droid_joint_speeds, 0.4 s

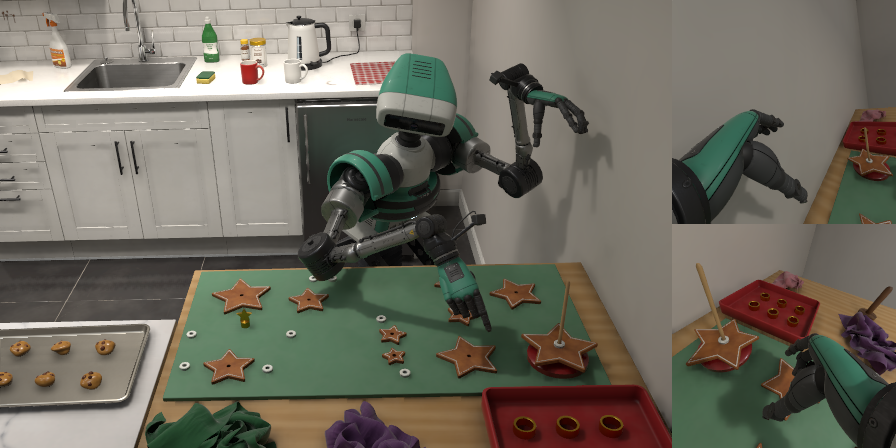R joints 71 64 -32 96 56 -81 66, 628 -390 113, 28 32 -90, 77 -64 1, 60, tips 15 -4 124, 15 98 125, 6 44 74, -10 40 66, -22 39 60. L joints 94 -9 -16 102 10 -108 37, 546 4 391, 51 -38 -77, -84 -6 -53, 96, tips 15 12 123, 21 -106 124, 4 -106 125, -12 -107 122, -28 -104 102. Torso joints 167. Base. Camera 1372 -1542 1093, -63 60 -49, 70 71 -3

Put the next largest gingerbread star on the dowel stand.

[-0.35, 1.38, -0.02, 0.53, 1.14, 0.72, -0.16, 0.31, -0.001, -0.004, 0.000, -0.001, 0.006, 0.000, 0.000, 0.000, 0.000, 0.000, 0.000, 0.000, 0.000, 0.000, 0.000, 0.01, 0.00, 0.01, -0.01, 0.00, 0.00, 0.00, 0.00, 0.000, 0.000, 0.000, 0.000, 0.000, 0.000, 0.000, 0.000, 0.000, 0.000, 0.000, 0.000, 0.000, 0.000, 0.000, -0.003, 0.000, 0.000, 0.000]
